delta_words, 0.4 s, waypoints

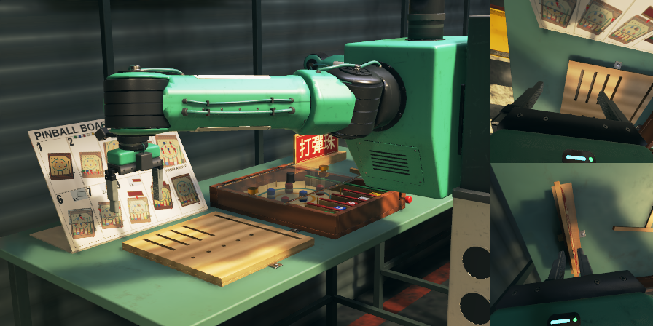R 230 407 2193, -1 100 0, 73 1 -68, 25. L -249 421 1416, 0 100 0, 68 0 74, 110. Base. Camera 519, -1 23 97, 100 2 0

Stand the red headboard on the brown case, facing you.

R down 17 tipaway 0 L right 0 B500500500
